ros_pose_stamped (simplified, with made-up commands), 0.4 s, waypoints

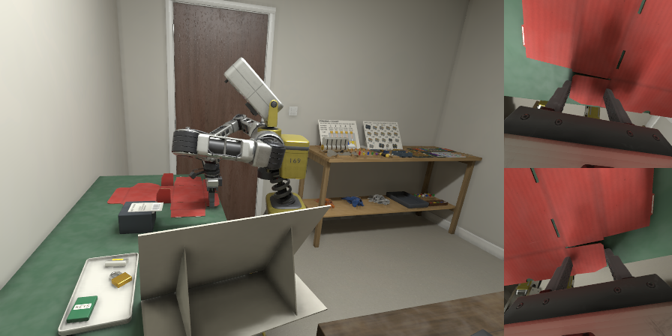R 338 -268 23, -1 6 -100, 18 -98 -6, 61. L 281 30 23, 1 -5 -100, 19 -98 5, 61. Base. Camera 156 1174 517, -4 -96 -28, -100 3 6
right_pose: {position: {x: 0.3380, y: -0.2683, z: 0.0232}, orientation: {x: -0.995, y: -0.092, z: 0.004, w: 0.028}}
right_gripper: {position: 0.0609}
left_pose: {position: {x: 0.2809, y: 0.0297, z: 0.0225}, orientation: {x: 0.995, y: 0.095, z: 0.001, w: 0.026}}
left_gripper: {position: 0.0610}
base: {forward: 0.0000, left: 0.0000, turn_left: 0.000}

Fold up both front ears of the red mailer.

right_pose: {position: {x: 0.3330, y: -0.2458, z: 0.0576}, orientation: {x: -0.995, y: -0.092, z: 0.004, w: 0.034}}
right_gripper: {position: 0.0597}
left_pose: {position: {x: 0.2855, y: 0.0073, z: 0.0570}, orientation: {x: 0.995, y: 0.094, z: 0.002, w: 0.033}}
left_gripper: {position: 0.0599}
